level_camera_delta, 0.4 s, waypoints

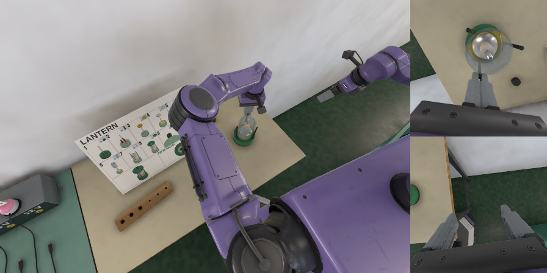R 485 600 514, -19 94 28, 82 0 57, 82. L 164 676 481, 0 100 1, -100 0 -5, 4. Base. Camera 814, -3 88 47, 100 3 0

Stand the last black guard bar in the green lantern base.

R500500500 L501503500500500500496 B500500500
